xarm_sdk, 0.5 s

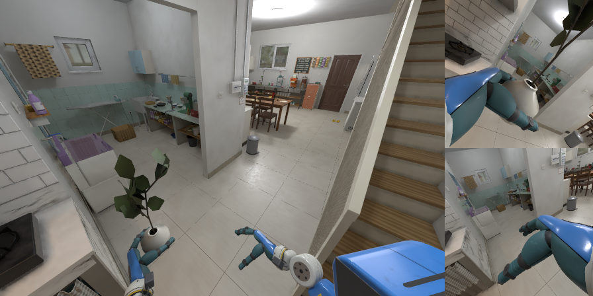R 397 -181 1143, 25 80 -55, 96 -30 0, 96, tips 15 -12 123, 21 106 124, 4 106 125. L 479 93 1232, 78 -58 -22, -60 -80 -1, 79, tips 15 6 125, 21 -89 125, 4 -87 125. Base. Head -18 30. Camera 135 -28 1747, 82 -27 -50, -31 -95 0
right.set_servo_cartesian([397.0, -181.3, 1143.4, 179.7, -56.8, 73.1])
right.set_gripper_position(850)
right.move_thumb(15.0, -12.0, 123.1)
right.move_index(21.2, 105.6, 124.2)
right.move_middle(4.0, 106.3, 125.3)
left.set_servo_cartesian([479.5, 93.0, 1231.8, -178.1, -77.1, -38.7])
left.set_gripper_position(697)
left.move_thumb(14.5, 5.7, 124.6)
left.move_index(20.8, -88.5, 125.1)
left.move_middle(3.8, -87.4, 125.3)
base.move(0.0, 0.0, 0.0)
head.move(-17.9, 29.9)

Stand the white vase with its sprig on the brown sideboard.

right.set_servo_cartesian([398.0, -181.3, 1142.9, 179.9, -56.7, 72.9])
left.set_servo_cartesian([480.4, 93.2, 1231.9, -178.3, -77.0, -38.5])
left.set_gripper_position(562)
left.move_thumb(16.8, -23.0, 127.5)
left.move_index(20.3, -69.4, 124.2)
left.move_middle(4.3, -77.1, 124.2)
base.move(115.1, -2.4, -5.1)
head.move(-17.8, 29.9)
